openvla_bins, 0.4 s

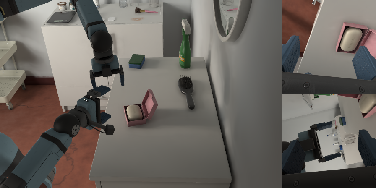R -124 30 1036, 55 -38 74, -3 88 47, 94. L -124 -40 1162, 8 82 57, 98 -17 11, 94. Camera 764, -5 -82 -57

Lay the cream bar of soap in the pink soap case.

128 128 128 128 128 128 255 123 124 128 130 128 128 255
